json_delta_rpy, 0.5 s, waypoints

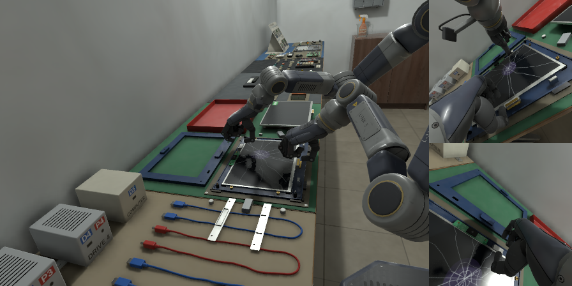R 608 -75 27, 0 0 -100, 100 0 0, 19, tips 17 23 106, 17 71 108, 6 43 74, -10 40 66, -21 39 60. L 415 18 28, 10 0 -99, -99 0 -10, 11, tips 17 -28 107, 18 -65 108, 6 -43 74, -10 -41 66, -21 -39 60. Base. Camera 362 758 444, 34 -84 -42, -94 -33 -10

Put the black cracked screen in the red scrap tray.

{"right": {"position": {"x": -0.5, "y": -1.4, "z": -22.8}, "rotation": {"roll": -0.1, "pitch": 0.0, "yaw": 0.0}, "grip": 0.13, "thumb": {"thumb_x": 0.0, "thumb_y": 3.0, "thumb_z": 0.0}, "index": {"index_x": 0.3, "index_y": -4.9, "index_z": 0.1}, "middle": {"middle_x": 0.0, "middle_y": 0.2, "middle_z": -0.4}, "ring": {"ring_x": -0.1, "ring_y": 0.3, "ring_z": -0.7}, "little": {"little_x": 0.4, "little_y": 0.5, "little_z": -0.3}}, "left": {"position": {"x": -1.4, "y": -0.4, "z": -23.0}, "thumb": {"thumb_x": 0.0, "thumb_y": -0.1, "thumb_z": -0.8}, "index": {"index_x": 0.0, "index_y": -0.1, "index_z": 0.1}, "middle": {"middle_x": 0.0, "middle_y": 0.0, "middle_z": 0.1}, "ring": {"ring_x": -0.1, "ring_y": 0.0, "ring_z": -0.7}, "little": {"little_x": 0.3, "little_y": -0.3, "little_z": -0.8}}}
